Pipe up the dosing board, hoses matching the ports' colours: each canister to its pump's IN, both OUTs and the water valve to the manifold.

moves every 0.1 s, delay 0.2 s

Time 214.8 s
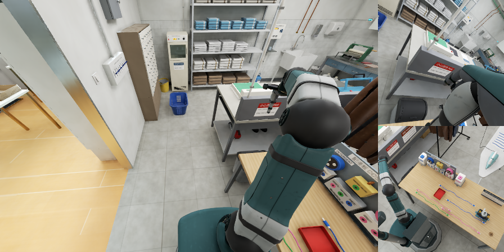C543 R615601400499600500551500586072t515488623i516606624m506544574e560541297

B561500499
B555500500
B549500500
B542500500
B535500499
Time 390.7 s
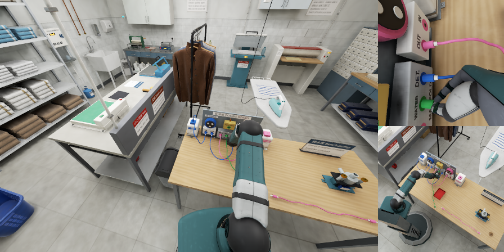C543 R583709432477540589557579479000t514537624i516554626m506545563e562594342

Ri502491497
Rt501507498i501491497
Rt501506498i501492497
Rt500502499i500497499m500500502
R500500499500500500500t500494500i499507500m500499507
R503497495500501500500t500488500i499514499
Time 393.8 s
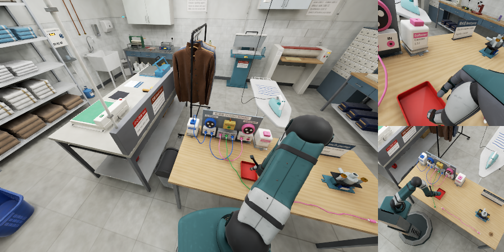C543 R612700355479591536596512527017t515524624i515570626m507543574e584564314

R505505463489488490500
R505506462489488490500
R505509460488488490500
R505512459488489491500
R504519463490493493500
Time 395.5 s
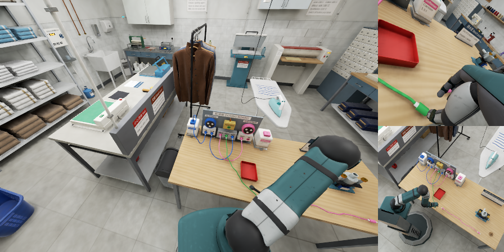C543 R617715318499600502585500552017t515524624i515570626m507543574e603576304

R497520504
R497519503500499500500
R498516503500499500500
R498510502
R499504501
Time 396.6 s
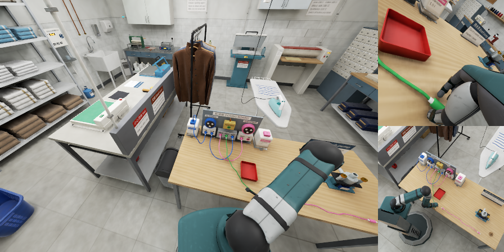C543 R615726320499600502584500555015t515526624i515569626m507543574e606587309

Ri501492499
Rt500503500
Rt500503500i501495500
Rt500504500i501495500
Rt500502499i500497499
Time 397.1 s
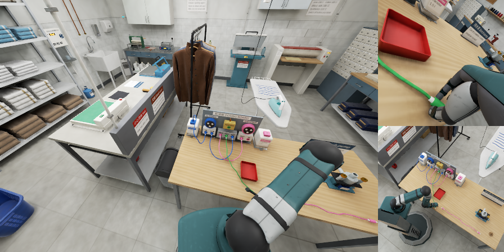C543 R615726320499600502584500555007t515531624i515561625m507543574e606587309

Rt501506498i501494497m500500498
Rt501509497i502490496m500500497
Rm500500497
Rm500500497
R500502500m500500497
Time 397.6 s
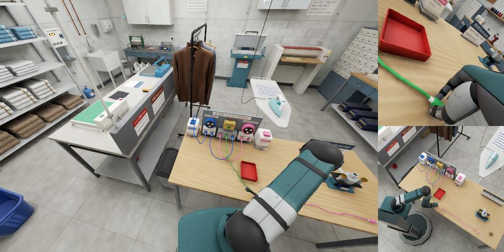C543 R615726320499600502584500555004t515532624i516559625m507543572e606587309

Rm500500497
hold
Rm500500497
R499502501498497499500t500507498i500493498m500500497
R498502503496491497500t500506499i500494499m500500497
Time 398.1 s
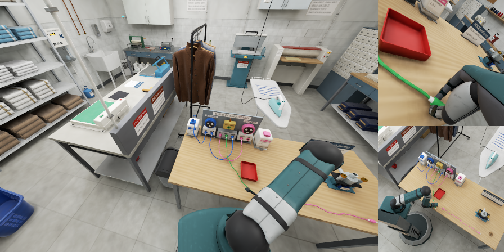C543 R615726320499600502584500555004t516532624i516559625m507543568e606587309

R497503505494487495500t500505499i500495499m500501497
R496503506493484494500t501504499i501496499
R495504507492483493500t501504499m500501500
R495504507493483492500i500497499m500500502
R495504507493483492500t501504499i500498499
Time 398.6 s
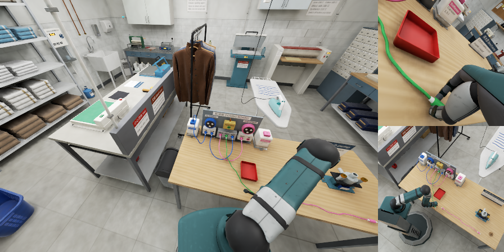C543 R614726321507600493572500570006t515531624i516559625m507544564e605587311

R494504507493483491500t502504499
R494504507494483491500m500500501
R494504507495484490500m500500502
R494504507495484490500i500498500
R494504506495484489500
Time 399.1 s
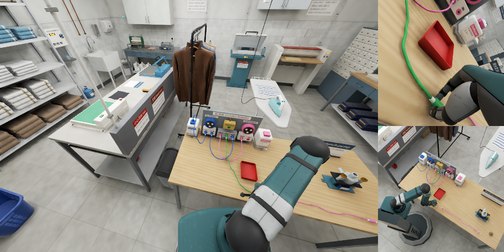C543 R612726324528595486546499589006t514531624i516559625m507544566e601589316

R494504506496484488500
R494505506496485488500
R493505506497485488500
R493505507497486487500
R493505507498486486500
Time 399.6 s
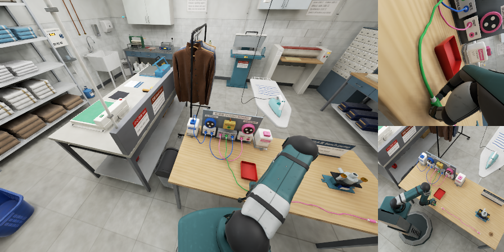C543 R611726327550586490521500598006t515530624i516559625m507544568e599594321

R493505507499487485500
R493505506499487485500
R493505506499488484500
R494505507500489484500
R494505507501489483500
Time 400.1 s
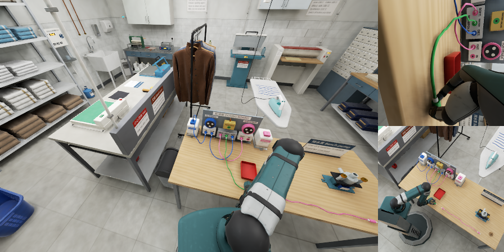C543 R609726330569572500500500600006t515530624i516559625m507544568e598603325

R494504505501492487500
R496503503501496493500
hold
Rt502504499
hold
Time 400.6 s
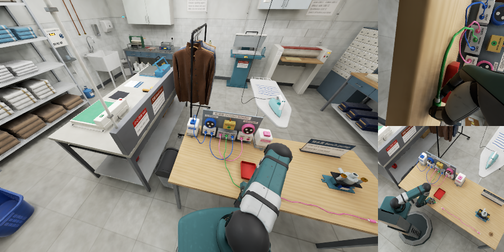C543 R607727333582556511487500599006t515531624i516560625m507544568e595615329

R500501500t502508498i501493498
R500500500t503514496i502488495m500500499
R499495502500499500500t503518495i503484494m500500498
R499486505t502515496i502487495m500500497
R498477510497496498500i502487495
R497471516494492496500t501515495i502486495m500501497
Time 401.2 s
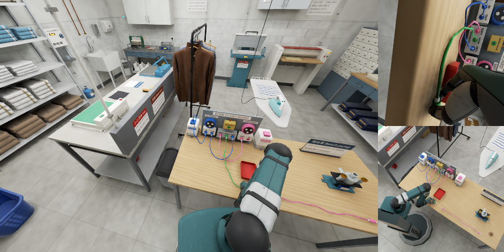C543 R607726333582556511486500599004t516532624i516559625m507544567e595614329

R495472520491489494500
R494476522489488494500t501516495i502485495
R495482524488487493500
R496487527488486492500i503484494
R496490530489486492500t501516494
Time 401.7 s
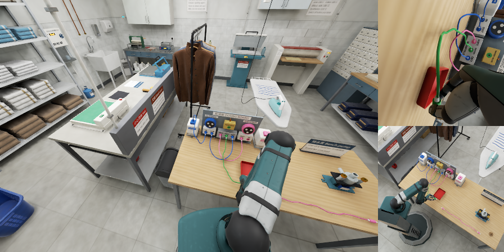C543 R605712342584551518471515595005t516533624i516559625m507545563e586592330

R495492533489486493500
R495492535490486493500
R494492536490486493500
R493492537490485493500
R491491538490485492500
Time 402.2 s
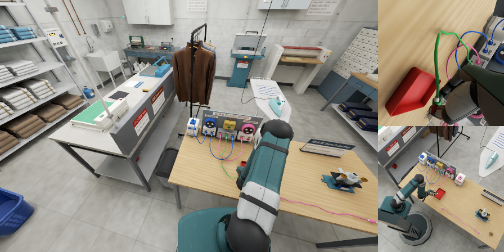C543 R603707357585544528454536581005t516533624i516559625m507545563e579582331

R490489539491485492500
R488487539491485493500
R486486539491485493500
R485484539492484492500
R484483539492484492500
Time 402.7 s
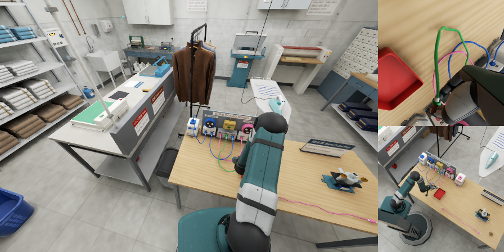C543 R598700379581539545441557557005t516533624i516559625m507545563e567572331

R482482538492484492500
R480479538492484493500
R478478537492484493500
R477477537493484493500
R476478537494484492500
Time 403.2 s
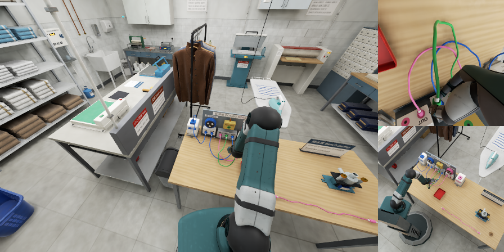C543 R590690399571535561438572530005t516533624i516559625m507545563e559566329

R478482538494485493500
R483489538495488494500
R490498534497492496500
R497508527
R501511518499499500500
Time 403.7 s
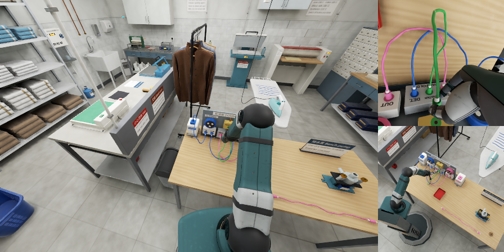C543 R580681417559535573442581508005t516533624i516559625m507545563e554565330

hold
hold
R499500499501500500500
hold
hold
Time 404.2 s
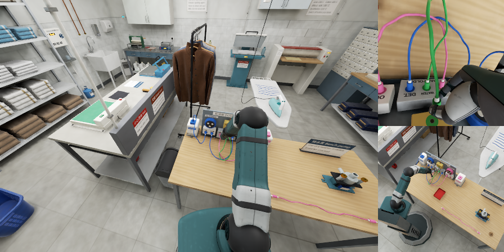C543 R579684425557535574443582505005t516533624i516559625m507545563e553571334

R502501506498502502500t503525490i504475488
R503501511496503504500t504532486i506469483
R503501514494504505500t504532485i506468483
R502500512494505505500t505533485
R502498510495505504500
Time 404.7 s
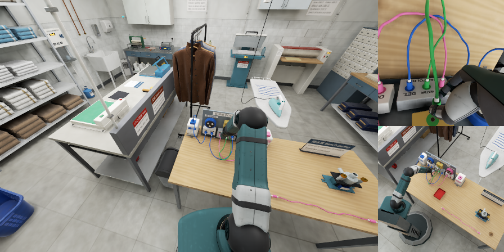C543 R580684428558539571441581504004t516533624i516558625m507545563e554573335

R502499507496503503500
R501500504498502502500
hold
hold
hold
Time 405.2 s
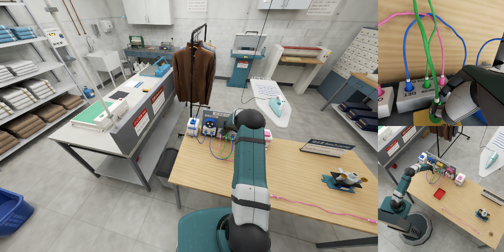C543 R581683432560547564437577502004t516533624i516558625m507545563e554575336

hold
R501501502
R501501503
R501501504
R501501505
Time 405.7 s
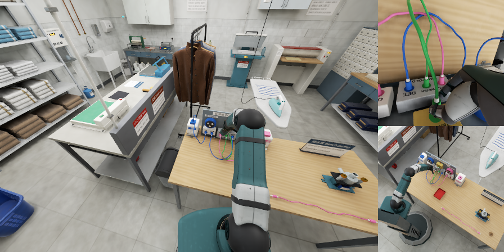C543 R581683432560547564437577503004t516533624i516558625m507545563e554575336

hold
hold
R501501501500500500500
hold
hold
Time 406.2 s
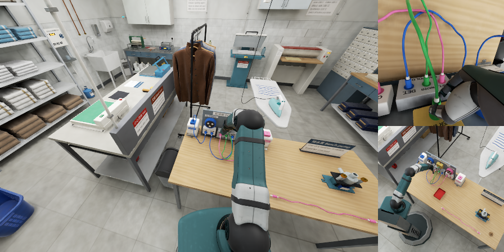C543 R581683433560547564437577503004t516533624i516558625m507545563e554576337

R500501502
R500501503t503532485i506470484
R501501505
R502500507
R502499508
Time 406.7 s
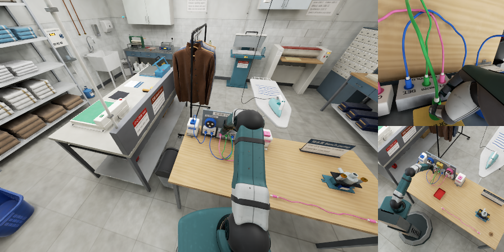C543 R582683434560547564437577502004t516533624i516558625m507545563e554577337

R502499508
R502500506
hold
hold
hold
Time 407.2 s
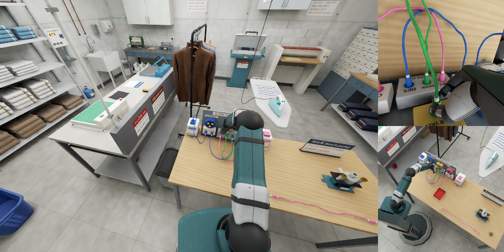C543 R582683435560548564437577502004t516533624i516558625m507545563e555578338

Rt503531486
hold
R501500506t503535483i506466481
R502499509t504536482i507466480
R503499512i507465480
R504498514
R505498516
R506497517
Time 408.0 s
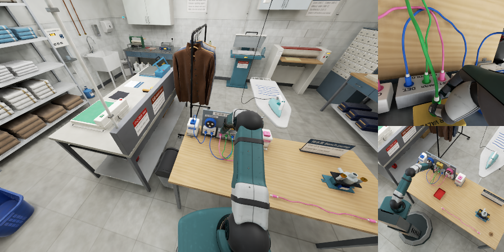C543 R582683437560548564436577502003t519534623i516558625m507545563e555579339

R506497517
hold
hold
hold
hold
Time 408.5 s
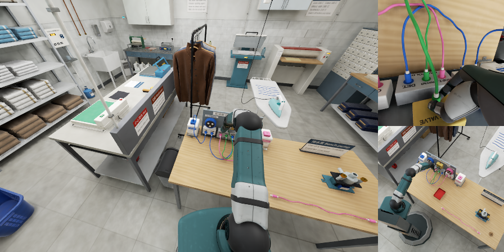C543 R583682439560548563437577501001t522537622i516561625m507545563e555580340

R502500505t497529486i507465481
R500501500t497522490i506471486
R499501498t496516494i504477491m500500499
R499501497t496511497i503483494
R499501497t496509497i503486495
Rt496507498i502488496
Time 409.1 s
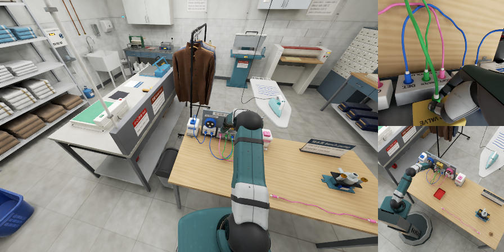C543 R582683437560547564437577502002t521536623i515561626m507545562e554579338

Rt497506498i502490497
Rt497505499i501491498m499500501
Rt498504499i501494498
R500500499t499502499i500498499m501500500
Rt500499500i500501500m501500499
R495496497500499500500t501497500i500503500
R490490493t501495500i500504500
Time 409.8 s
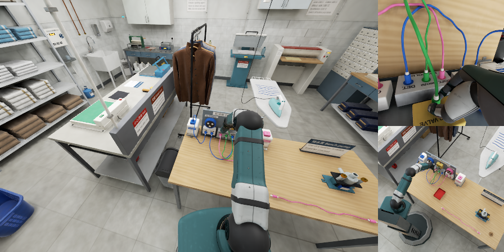C543 R582683437560547564437577503005t519534624i515562626m507545563e554578338

R488482487500498500500t498492500i500507499m499498504
R490477482t497494501m499498507
R498478475501502501500t496496501i500503500m499498508
R509484470502507503500t497498500m500500506
R522496469503512504500m500501505
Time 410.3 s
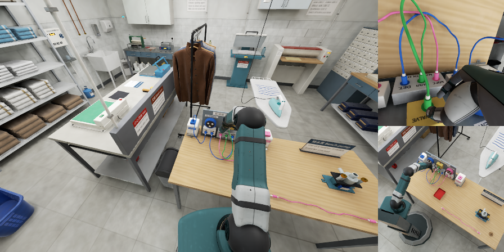C543 R578675431559547566437577502016t518526624i515569625m506543567e552567332

R532508471504515505500
R536515472505517506500m500500502
R536516472505518506500m500500502
R534516471505518506500
R533517471506517506500
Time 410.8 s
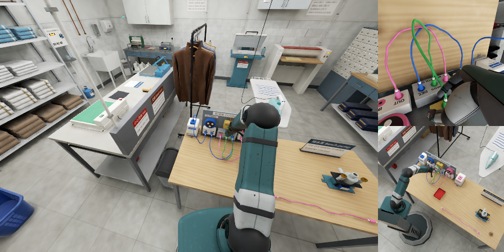C543 R589675417568548555433572520018t516524624i515570626m506543573e556562327

R532517471506517506500
R531517470506517506500
R530516469506517505500
R529516468507517505500
R527515467507517505500
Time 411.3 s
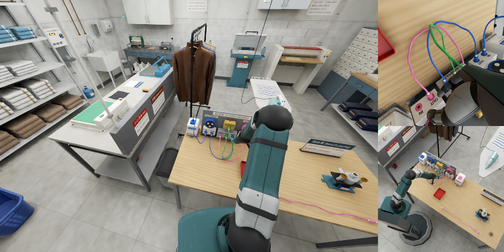C543 R606683401577551538437561547017t516524624i515570626m506543574e565563325

R526514466507517505500
R524514466507517505500
R523514466507516505500
R522513465508516505500
R520512464508517505500
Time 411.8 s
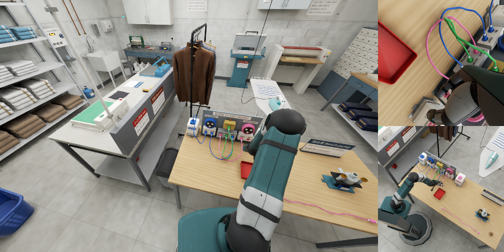C543 R619690384581555521449548572017t516524624i515570626m506543574e574565322

R518512463508517505500
R517512464508516505500
R516511463509516504500
R515510462509516504500
R513510462509516504500
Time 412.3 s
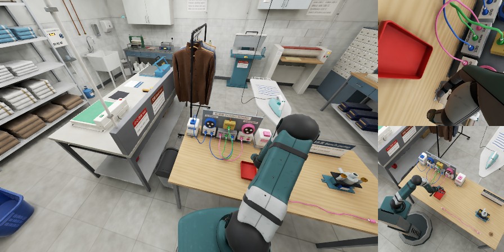C543 R628696365579561506469532590017t516524624i515570626m506543574e583568319

R512510462509516504500
R510510462509516504500
R509510462509516504500
R508511461510516504500
R508514461509516503500
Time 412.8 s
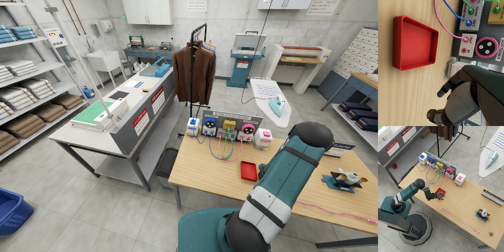C543 R634702344574567493497513599017t516524624i515570626m506543574e594573313

R508520465507513502500
R508526470505511501500
R507527479503507500500
R505523486501504500500
R502514492500502500500
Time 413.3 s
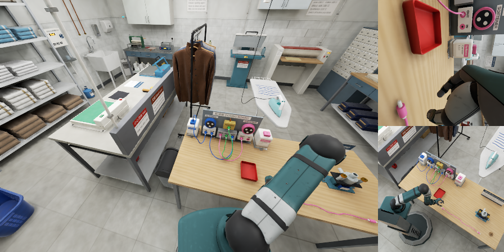C543 R637710328568572486519501598017t516524624i515570626m506543574e603581309

hold
hold
R500501500
R501503500
R503509499
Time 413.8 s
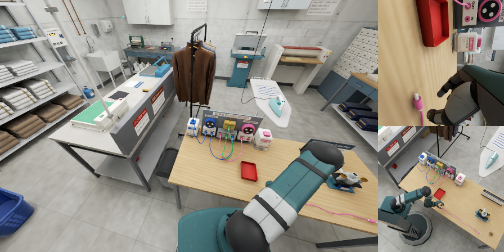C543 R638716324568572484523500597017t516524624i515570626m506543574e607588308

R505515498500501500500
R506519498
R506520498500501500500
R506518499500501500500
R505515499
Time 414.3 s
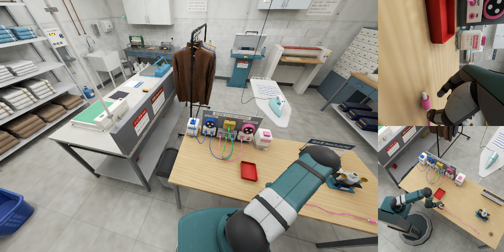C543 R641723323567572483524500597017t516524624i515570626m506543574e609595308

R503510499
hold
hold
Rt500504500i500494500
hold
Ri500494500
